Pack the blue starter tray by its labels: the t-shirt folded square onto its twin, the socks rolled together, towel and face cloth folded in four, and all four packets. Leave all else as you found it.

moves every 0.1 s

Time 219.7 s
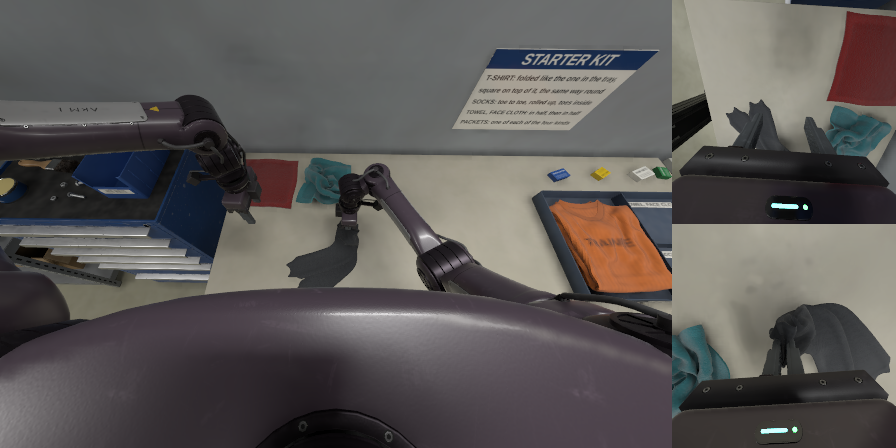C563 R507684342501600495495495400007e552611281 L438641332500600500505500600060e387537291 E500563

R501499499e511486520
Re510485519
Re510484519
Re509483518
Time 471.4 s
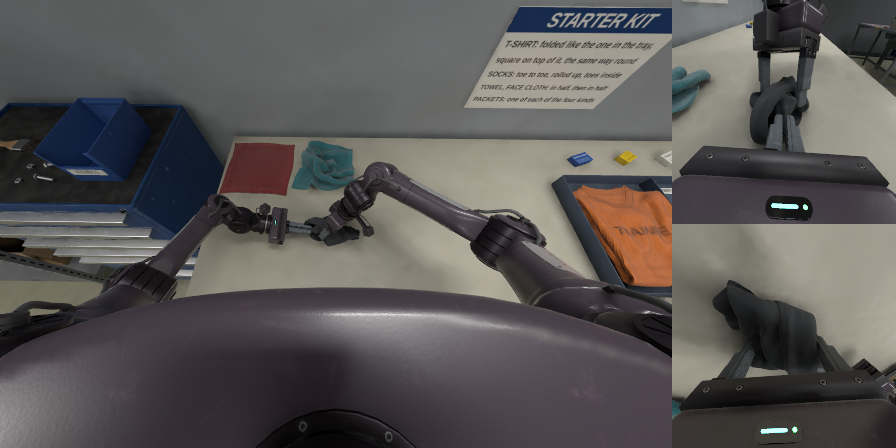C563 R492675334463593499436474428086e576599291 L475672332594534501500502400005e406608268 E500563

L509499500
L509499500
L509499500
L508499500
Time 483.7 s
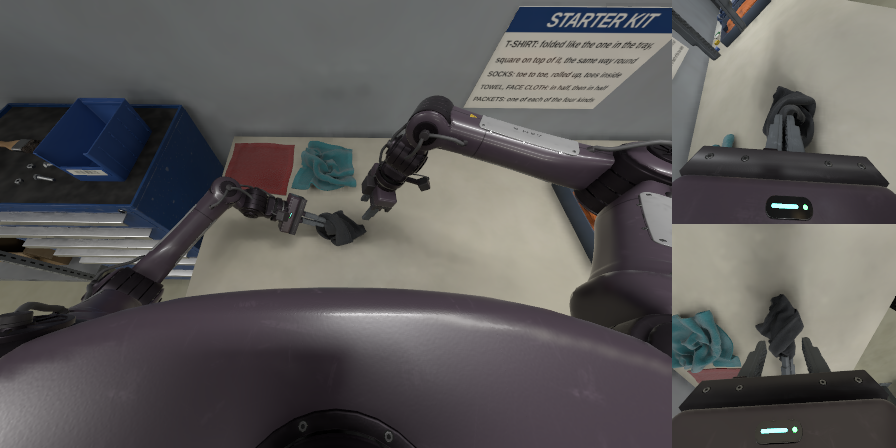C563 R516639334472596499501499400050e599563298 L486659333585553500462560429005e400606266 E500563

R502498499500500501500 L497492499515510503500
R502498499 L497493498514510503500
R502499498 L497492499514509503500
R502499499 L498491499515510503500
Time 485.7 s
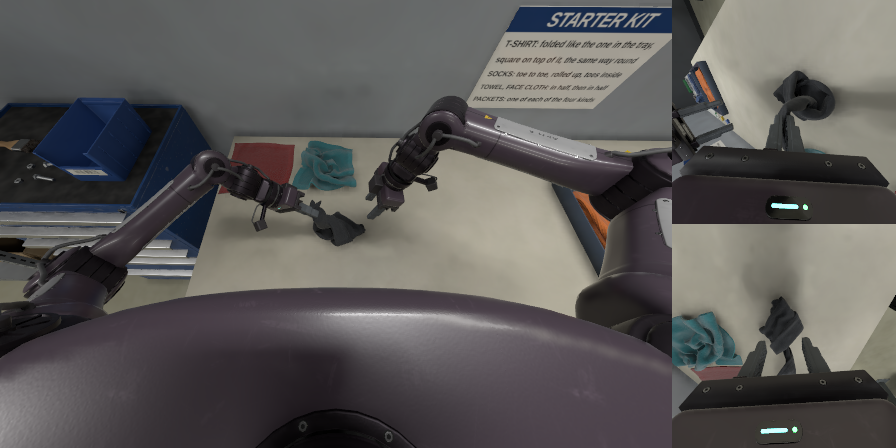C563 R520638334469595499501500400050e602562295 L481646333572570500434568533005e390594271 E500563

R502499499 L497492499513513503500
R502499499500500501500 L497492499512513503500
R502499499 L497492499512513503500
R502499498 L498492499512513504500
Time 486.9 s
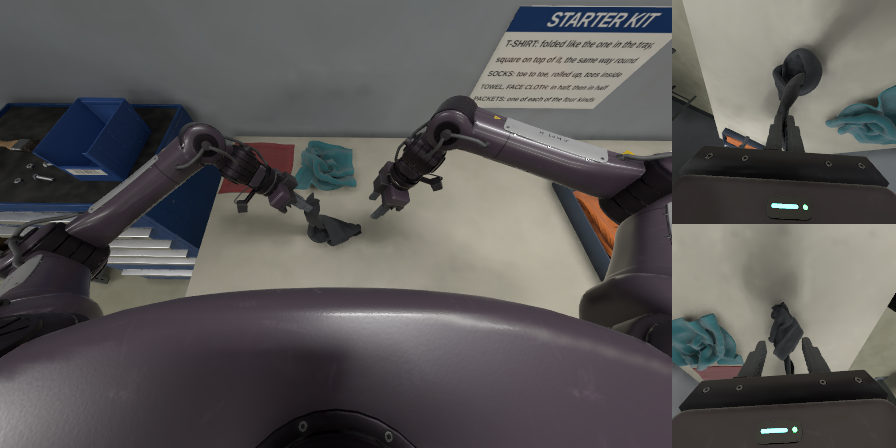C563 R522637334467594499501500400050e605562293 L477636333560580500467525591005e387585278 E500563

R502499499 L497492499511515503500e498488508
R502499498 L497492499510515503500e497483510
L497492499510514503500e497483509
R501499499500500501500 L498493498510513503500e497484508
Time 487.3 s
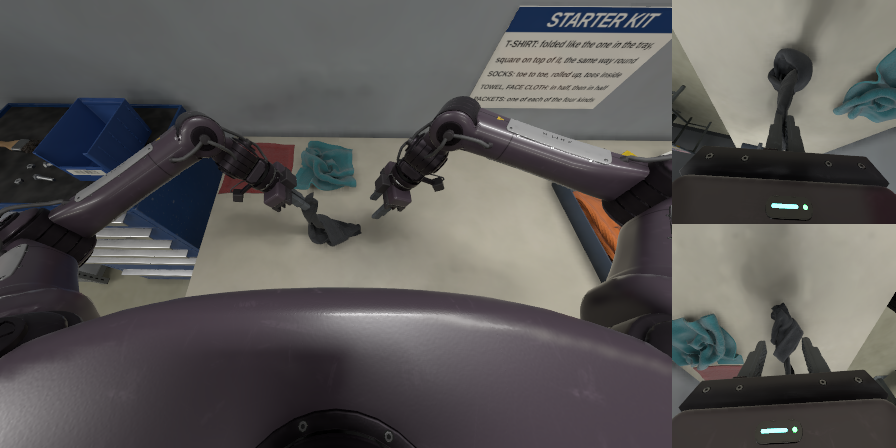C563 R523637334466594499502500400050e605562292 L476633333556583500488509599005e386579281 E500563

R502499499 L498494499509511503500
L498495499506508502500
L499497499503504501500
hold
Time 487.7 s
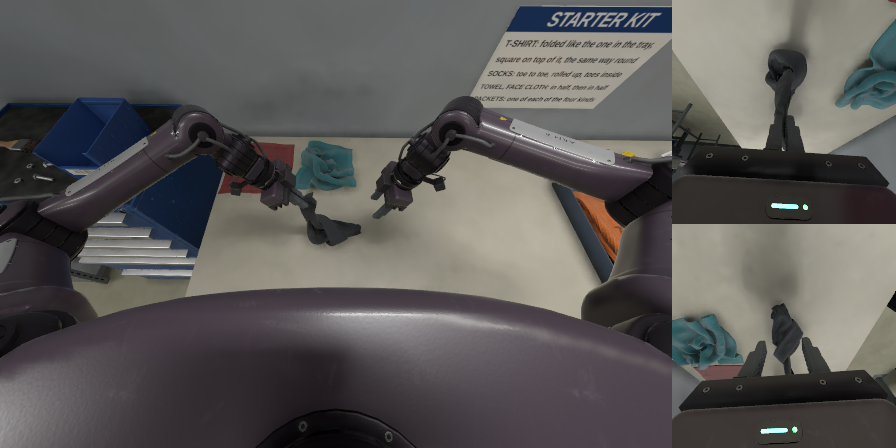C563 R523637334466594499501500400050e606562291 L475632333554584501497501600005e385576282 E500563

hold
hold
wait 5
R495502496
R489506492500500499495
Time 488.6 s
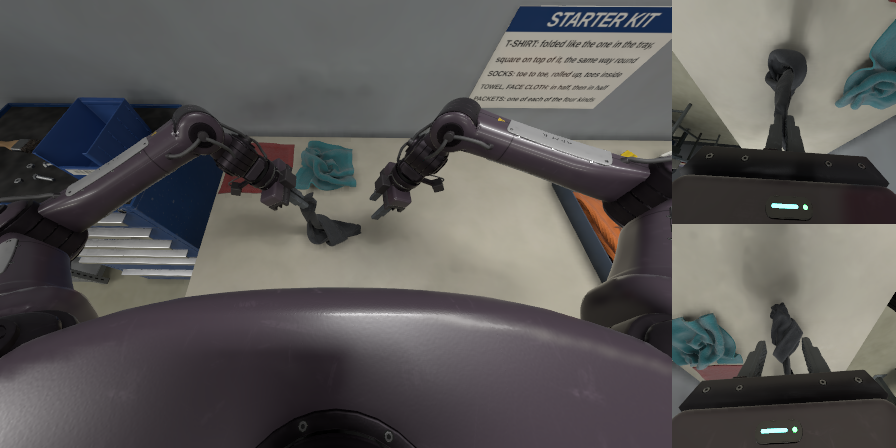C563 R522637333466594499501500400050e606562292 L475632333554584501497501600005e385576282 E500563

R482510489500500497500
R478514487500500497500
R477516487500500497500
R478517488501500497493e481508513
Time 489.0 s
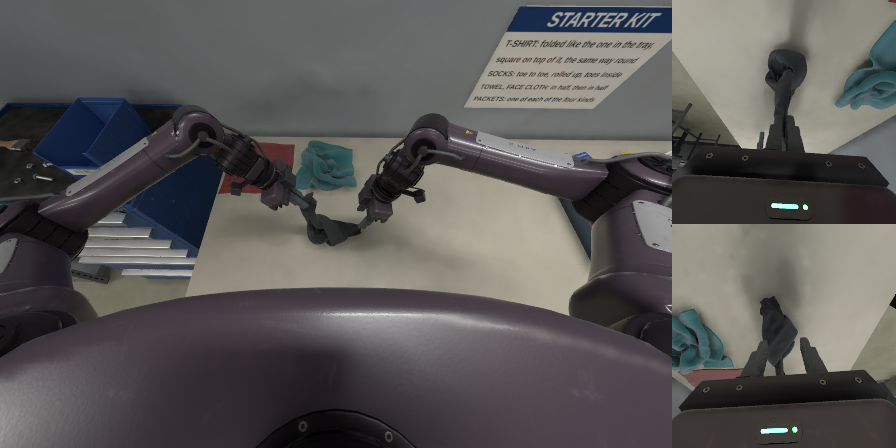C563 R514643328470595499501499400045e600566296 L475632333554584501497501600005e385576282 E500563

R480518489501500497500e479508513
R481519490500500497500e480510511
R482519491500500497500e480511510
R482520492500500497497e479510510
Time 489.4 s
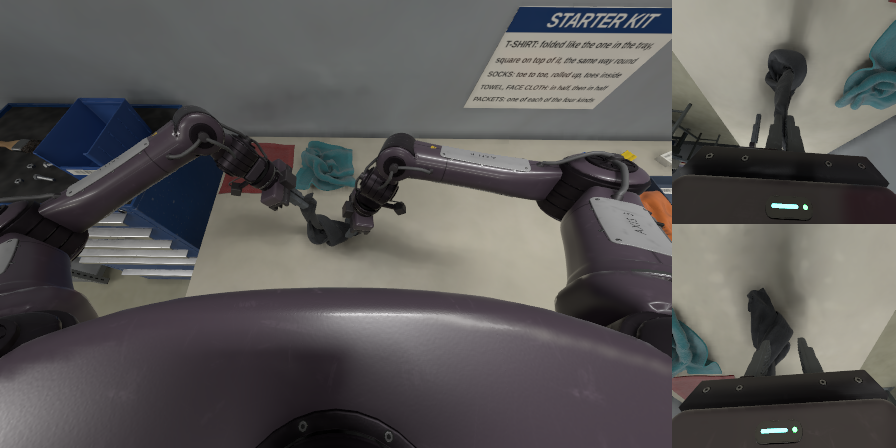C563 R504653324475597499501499400035e591570301 L475632333554584501497501600005e385576282 E500563

R483522492500500496500
R484523494501500495500
R485524494501500495500
R487526494500500496500
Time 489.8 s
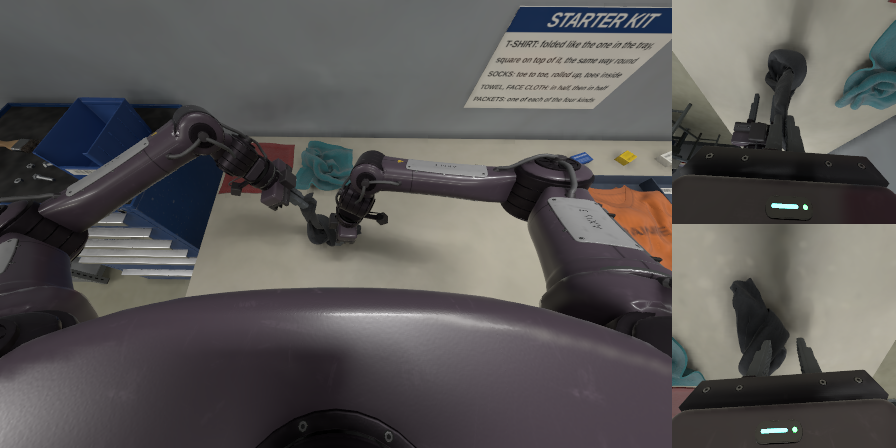C563 R498662322481598499502500400035e580575305 L475632333554584501497501600005e385576282 E500563

R490526497500500497500
R492526498500500497500
R495522499
R498516499
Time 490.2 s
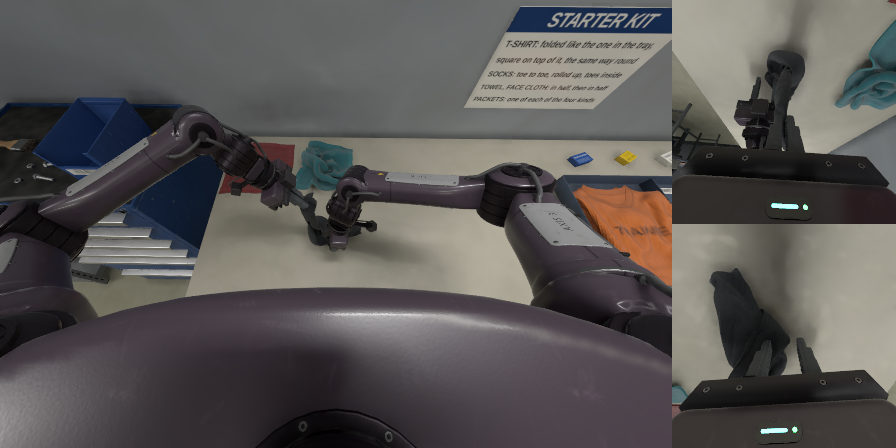C563 R494674321485599499502499400035e572581305 L475632333554584501497501600005e385576282 E500563

R500508499
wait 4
R501500499
hold
R501501499
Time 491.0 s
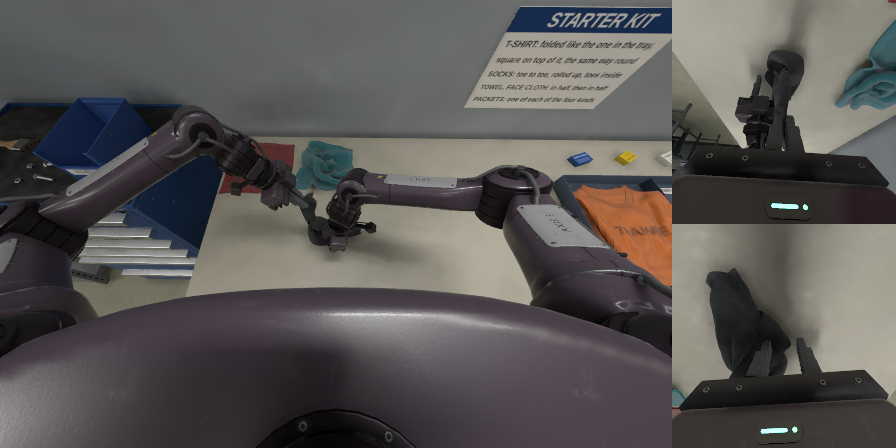C563 R493676321485599499501500400035e572582305 L475632333554584501497501600005e385576282 E500563

hold
R501501499
hold
R501501499
hold
R501502499
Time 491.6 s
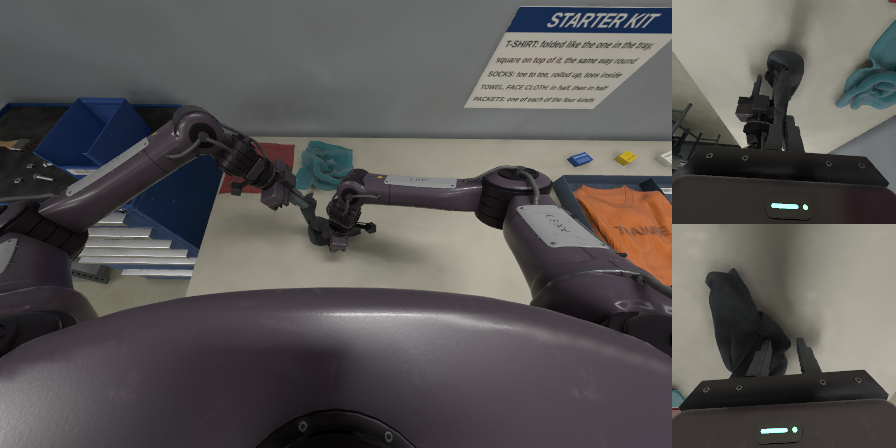C563 R494676321485599499502500400035e572582305 L475632333554584501497501600005e385576282 E500563

hold
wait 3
R501502498
R501502498500501500491
hold
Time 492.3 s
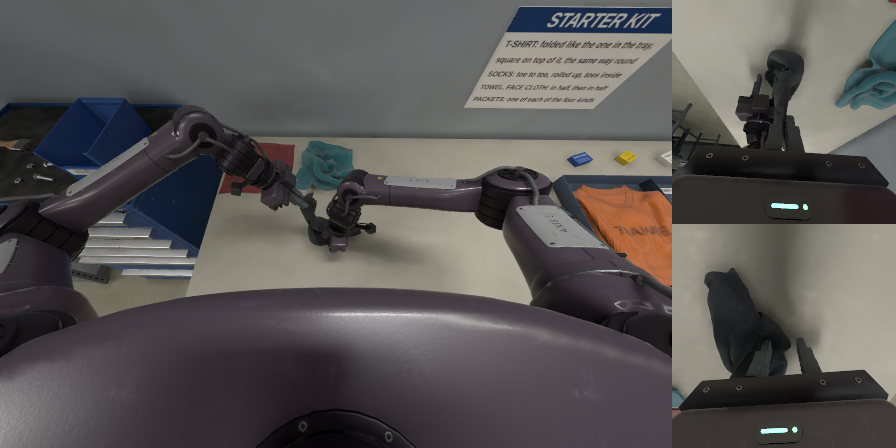C563 R493677321485599500501500400035e572582305 L475632333554584501497501600005e385576282 E500563

hold
R501501499
hold
hold
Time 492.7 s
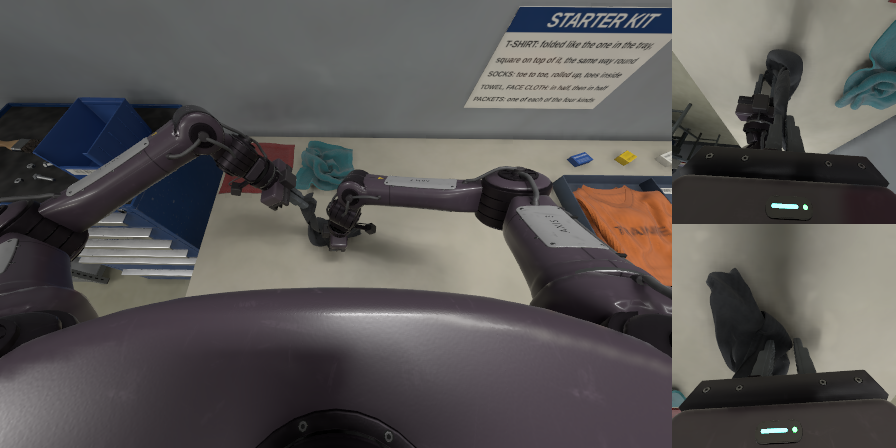C563 R493677321485599500501500400027e572582305 L475632333554584501497501600005e385576282 E500563

R501502498499499500492
hold
hold
hold
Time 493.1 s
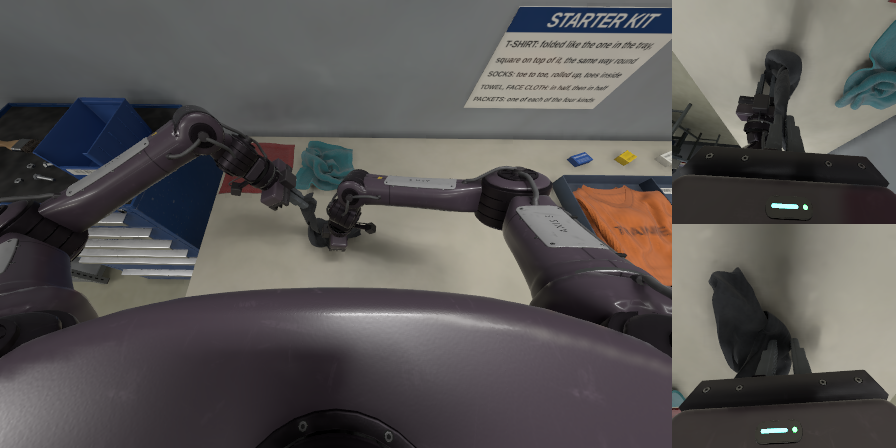C563 R493677322485599500501500400019e572582305 L475632333554584501497501600005e385576282 E500563

R502502498500500499492
hold
R501502497
R501502497499500500500
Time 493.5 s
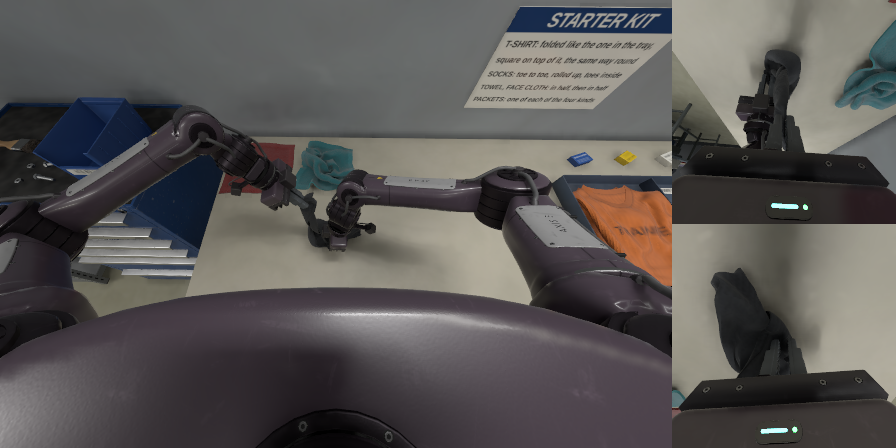C563 R493677322485599500501501400011e571582305 L475632333554584501497501600005e385576282 E500563

R501502497499500500494
R501502498499500500494
R501501498
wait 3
R501502498
hold
hold
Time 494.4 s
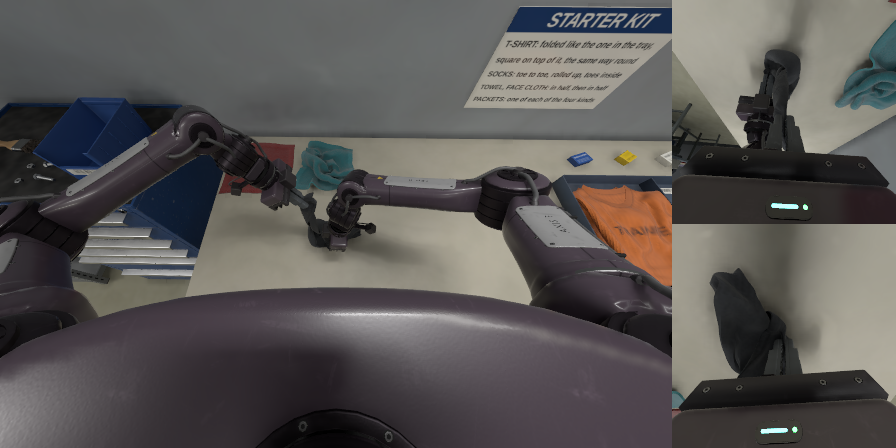C563 R493677321485599500501500400004e571582305 L475632333554584501497501600005e385576282 E500563

R501501498
hold
hold
hold
hold
R501502498
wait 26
R501502498
hold
hold
hold
hold
hold
hold
hold
hold
hold
hold
hold
hold
hold
hold
R501501498 L497496499
L494493499
R502500498 L490490499e493488498
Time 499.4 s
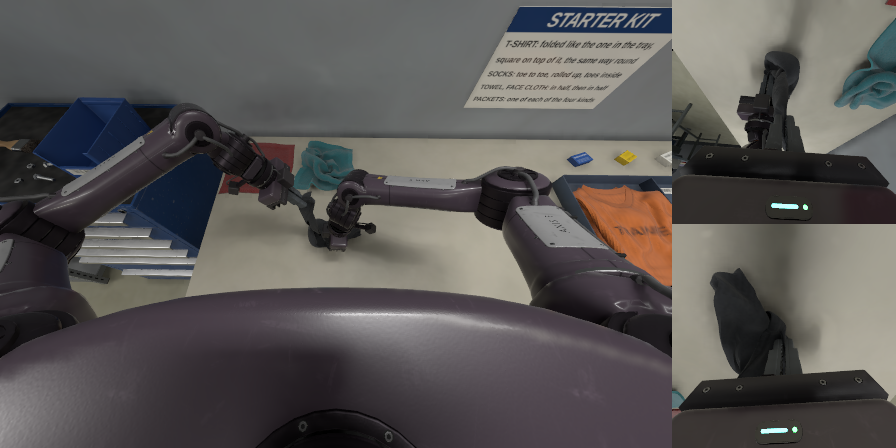C563 R493677321485599500501500400004e571582305 L474631333554584501497501600005e384575281 E500563

R502499497 L487487499e491484497
R502498497 L486485499e492487496
R502498498 L486486498e493490495
R502497499 L485486499e492487495
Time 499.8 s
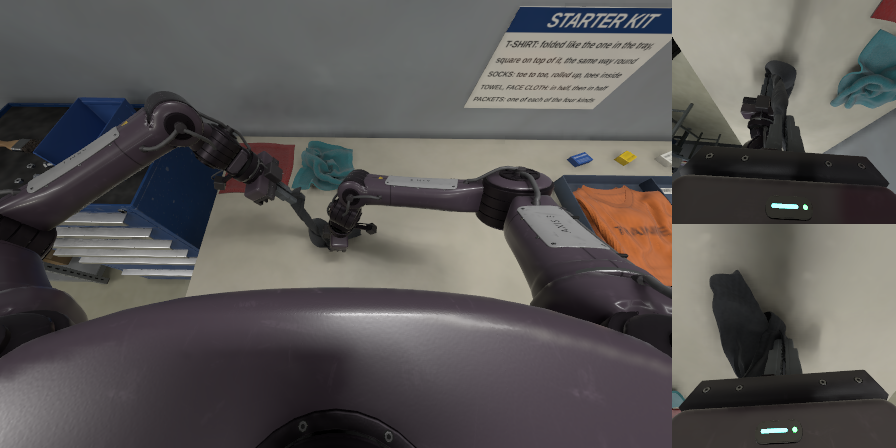C563 R494676321485599499501500400004e572582305 L468626333554584501497501600005e380569279 E500563

R502497499 L486486499e492485495
R502498499 L486486498e494488496
R502497499 L486486499e495491495
R502497498 L486486499
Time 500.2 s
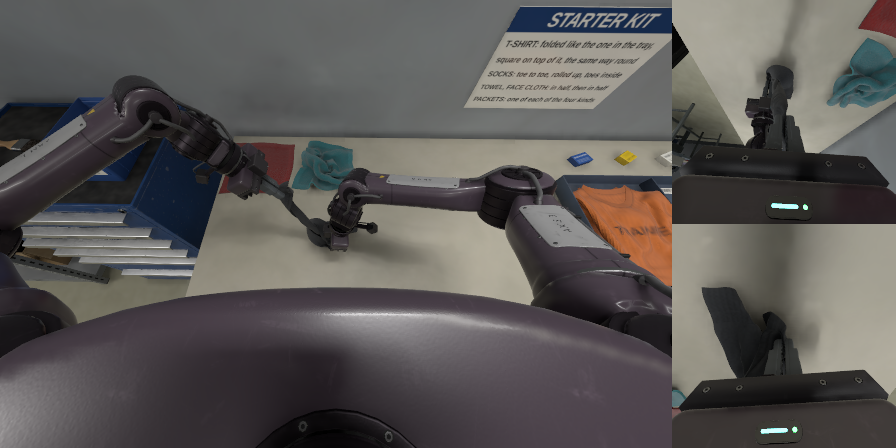C563 R494675321485599499501500400003e573581305 L461619333554584501497501600005e377563275 E500563

R502497498 L486486499
R502498499 L489489498
R502498499 L493493498
L497496499e499495500
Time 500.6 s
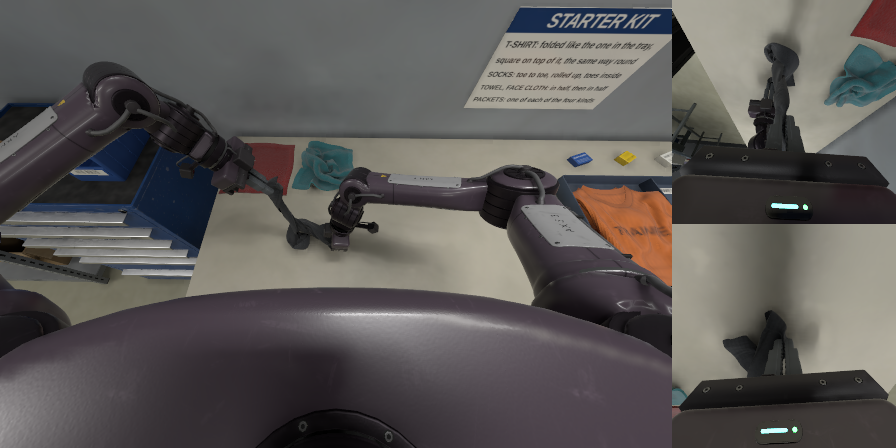C563 R495675321485599499501500400003e574581305 L456615333554584501497501600005e375561273 E500563

R501499499
hold
hold
hold
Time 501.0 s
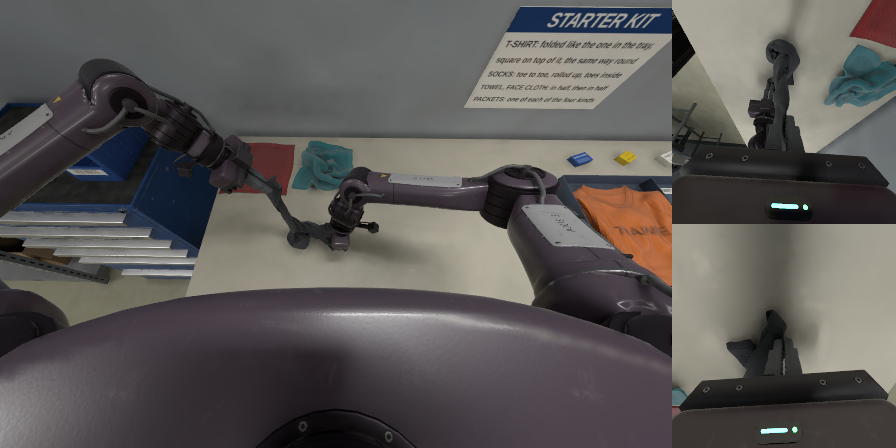C563 R495674321485599499501499400003e574581305 L455615333554584501497501600005e374560273 E500563

hold
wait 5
R505499499500500501500 L499498499
R511498499500500502500 L498498499
R517496499500500503500 L496497498
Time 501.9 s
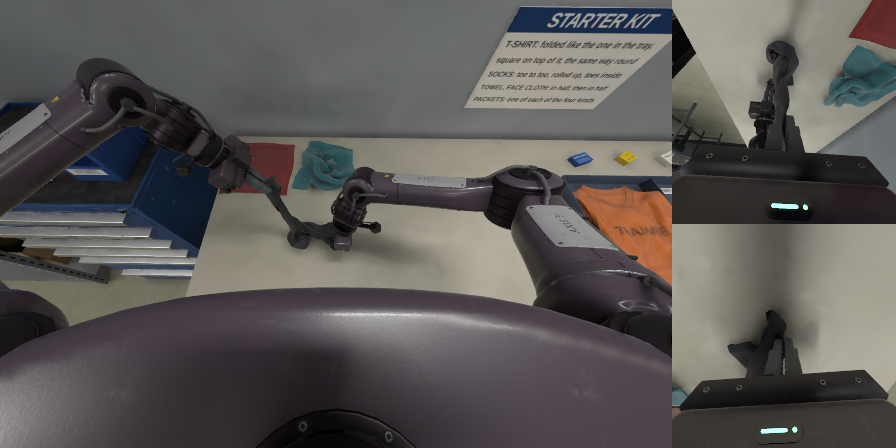C563 R496674321484599499501499400003e576581304 L455614333554584501497501600005e374560272 E500563

R520495499501500504500 L495497498
R522495499500500504500 L495497499
R522496499500500504500 L494497499
R521496499500500504500 L493497499
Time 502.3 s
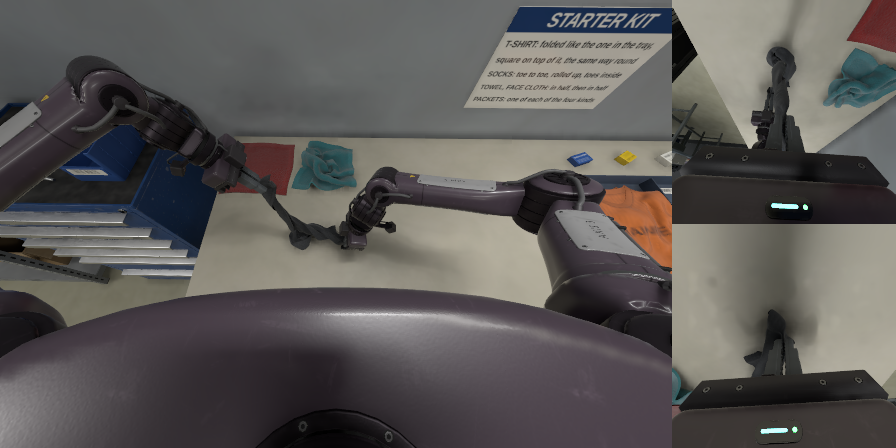C563 R506672321478598500501500400003e587579300 L452613333554584501497501600005e373559271 E500563

R521495499500500504500 L494497499
R522495500500500504500 L495497499e499494500
R521496500500500504500 L495497499e499493500
R518497499500500503500 L495497499e499495499
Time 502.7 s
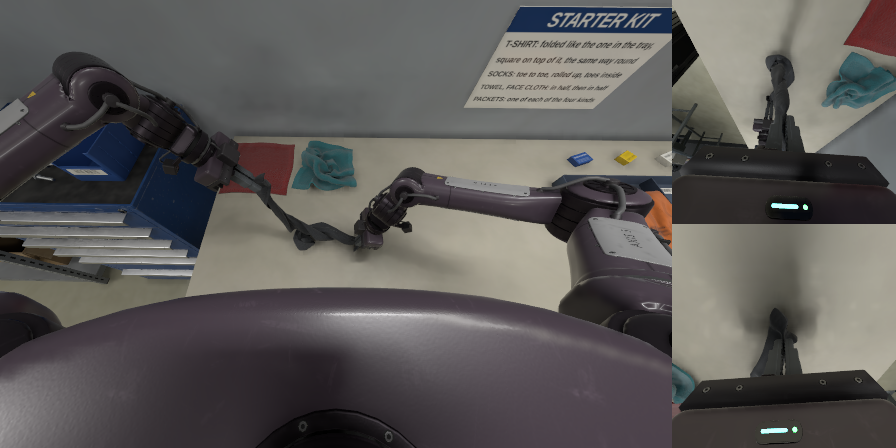C563 R515670321473596499501500400003e598576294 L449612333554584501497501600005e372557269 E500563

R513497499500500502500 L497498498
hold
hold
hold
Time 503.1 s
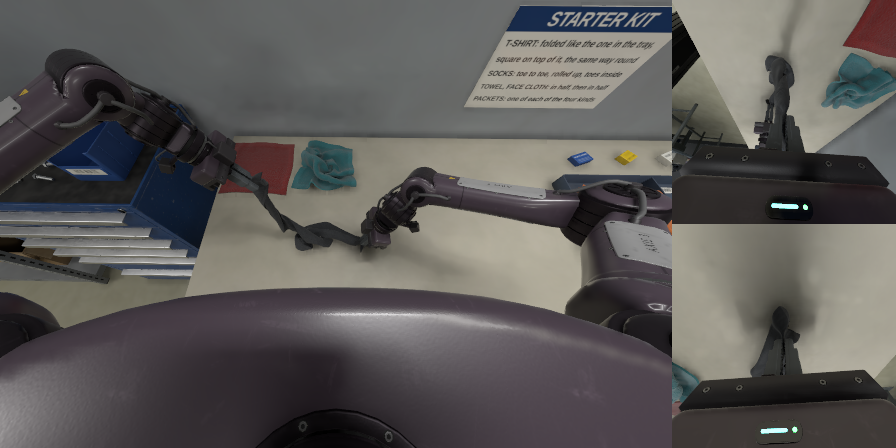C563 R518669321471596499501500400003e601575292 L448612333554584501497501600005e372555269 E500563

R501500499
L500499499
hold
hold
R502500499
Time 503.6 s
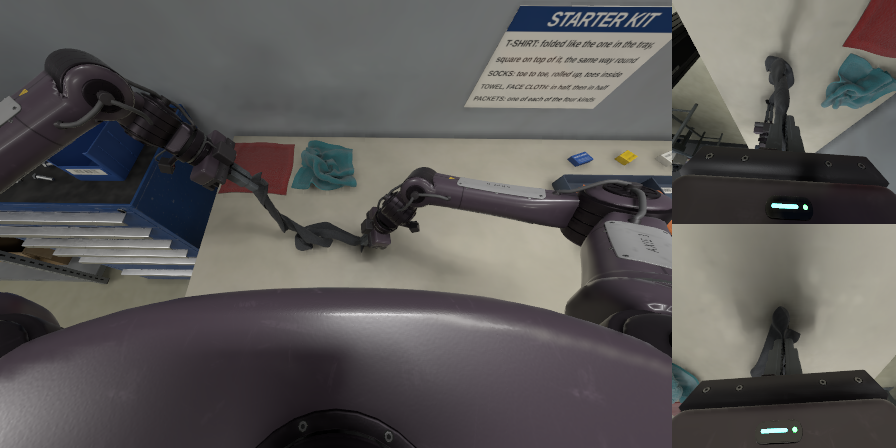C563 R518669321471596499501500400003e601575292 L448612333554584501497501600005e372555269 E500563

hold
hold
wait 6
R506499499 L501490498500500497500
R512499498500500499500 L501479498500500493500
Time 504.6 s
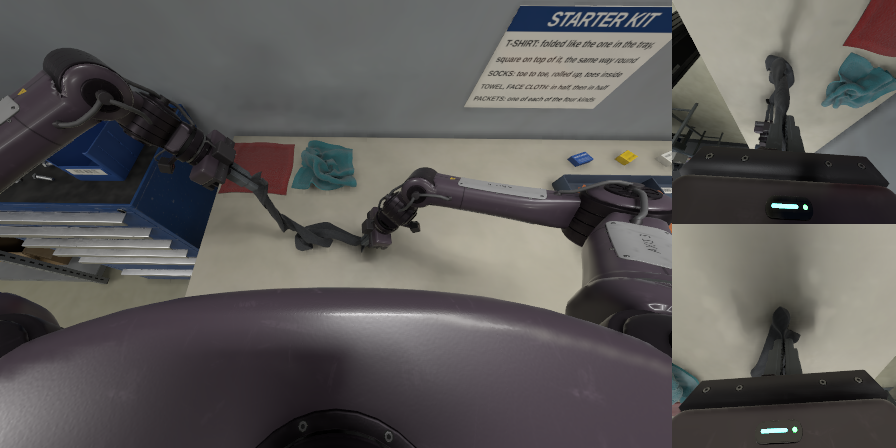C563 R519670321471596499501500400003e602575291 L448610333555583501497501600005e372555268 E500563

R518499498500500497500e505492498 L501468498500500489500
R523499498500500496500 L501460499500500486500
R526500499500500496500 L500460499501500485500
R528500499500500496500 L501463499501500484500
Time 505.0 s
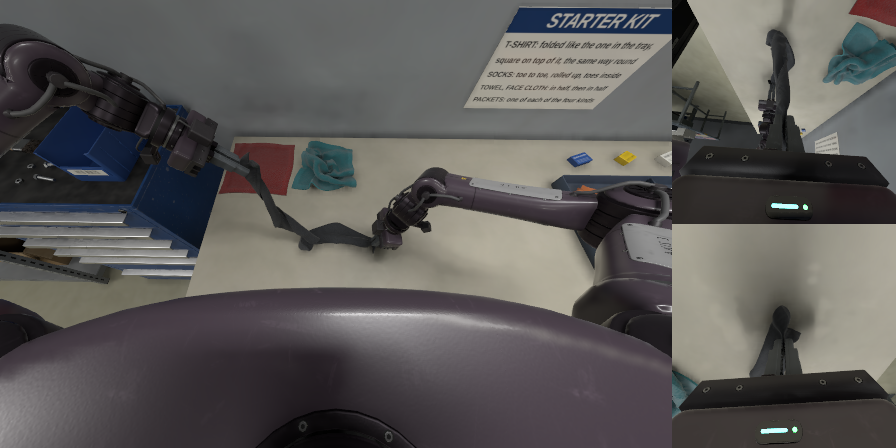C563 R528670321476597499501499400003e605572289 L448595333570571501497501600005e369553263 E500563

R529499499500500496500 L501467499500501485500
R530500498500500496500 L501472499500501486500
R530500498500499497500 L501476499500500490500
R531500498501500497500 L502478498500500493500
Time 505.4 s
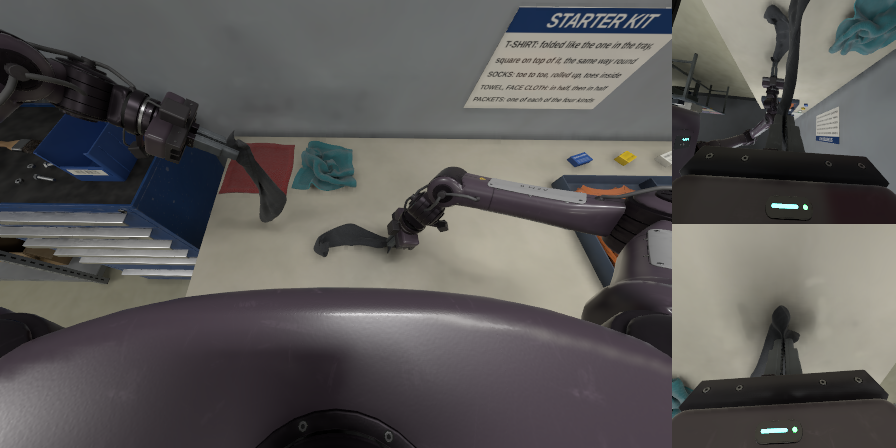C563 R540670321481598499501499400003e610569284 L448584333582557501498501600005e368552258 E500563

R533501498501500497500 L503479498500500495500
R534502497500500497500 L503481498500500496500
R535502498500500497500 L503482499500500496500
R535503497500500497500 L503484499500500496500
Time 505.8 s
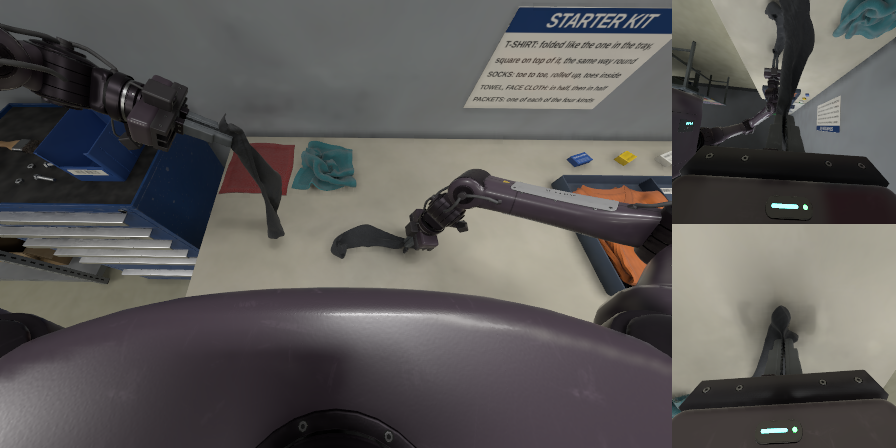C563 R556671320486599500502500400003e615567278 L448574333586550501498501600005e368551258 E500563

R536503497500500497500 L504487499500500495500
R536503497500500497500e508492489 L504490499500500495500
R530502498e506492492 L504493498500500497500
R521501498500500499500 L503496498500500498500
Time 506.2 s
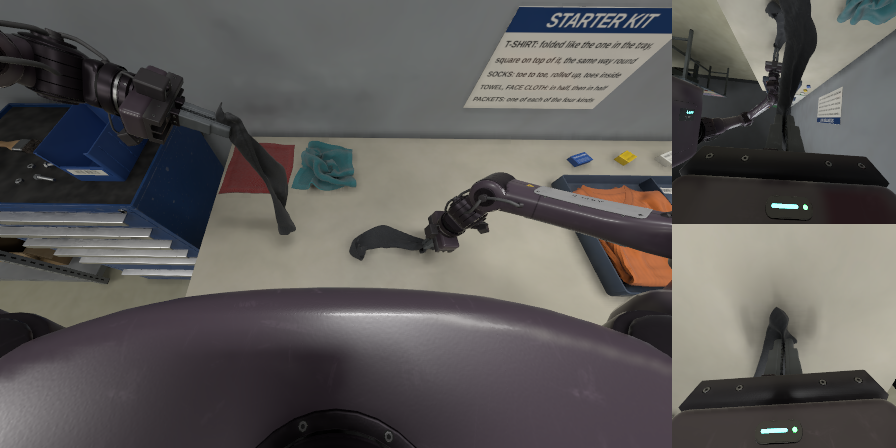C563 R570672320489599500502500400003e619563272 L450570333589545501498502600005e367551257 E500563

R511500498500500499500
R503500499
hold
hold
